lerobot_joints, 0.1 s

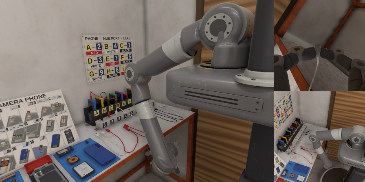R joints 1 108 6 104 90 -112 -63, 370 -176 683, 48 -80 -37, 61 60 -51, 5, tips 0 -18 157, 30 126 155, 0 10 160, -30 126 156. Torso joints 910. Base. Camera -108 535 1267, 68 -68 -27, -72 -70 -4
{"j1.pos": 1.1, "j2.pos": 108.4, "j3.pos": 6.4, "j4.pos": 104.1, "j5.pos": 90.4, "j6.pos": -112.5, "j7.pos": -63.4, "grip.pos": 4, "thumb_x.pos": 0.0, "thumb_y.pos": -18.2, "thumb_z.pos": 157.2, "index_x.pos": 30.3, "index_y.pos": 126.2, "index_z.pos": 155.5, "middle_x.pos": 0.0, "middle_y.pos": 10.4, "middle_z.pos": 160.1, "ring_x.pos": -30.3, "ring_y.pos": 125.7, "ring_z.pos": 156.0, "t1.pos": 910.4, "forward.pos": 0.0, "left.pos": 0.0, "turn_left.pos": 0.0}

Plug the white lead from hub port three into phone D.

{"j1.pos": -0.3, "j2.pos": 110.3, "j3.pos": 8.4, "j4.pos": 98.0, "j5.pos": 99.5, "j6.pos": -114.1, "j7.pos": -67.4, "grip.pos": 0, "thumb_x.pos": 0.0, "thumb_y.pos": -4.8, "thumb_z.pos": 150.0, "index_x.pos": 30.3, "index_y.pos": 125.4, "index_z.pos": 155.5, "middle_x.pos": 0.0, "middle_y.pos": -12.4, "middle_z.pos": 145.1, "ring_x.pos": -30.3, "ring_y.pos": 126.3, "ring_z.pos": 155.5, "t1.pos": 910.3, "forward.pos": -0.1, "left.pos": 0.0, "turn_left.pos": 0.0}
